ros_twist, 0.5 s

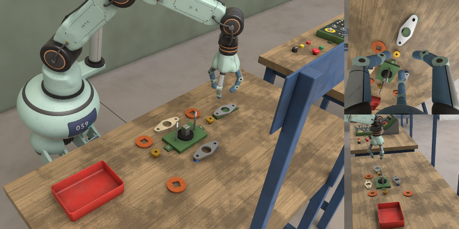R 506 261 132, 1 1 -100, 98 -20 1, 56, tips 0 -36 147, 31 18 146, -31 18 146. Base. Camera 971 -649 791, -47 63 -61, 78 62 5

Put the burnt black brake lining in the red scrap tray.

twist: {linear: {x: -0.035, y: -0.232, z: 0.004}, angular: {x: -0.01, y: 0.00, z: 0.08}}
gripper: {position: 0.056}
thumb: {thumb_x: 0.000, thumb_y: 0.001, thumb_z: -0.001}
index: {index_x: -0.001, index_y: -0.001, index_z: 0.001}
middle: {middle_x: 0.001, middle_y: 0.001, middle_z: -0.001}
cmd_vel: {linear: {x: 0.000, y: 0.000}, angular: {z: 0.000}}
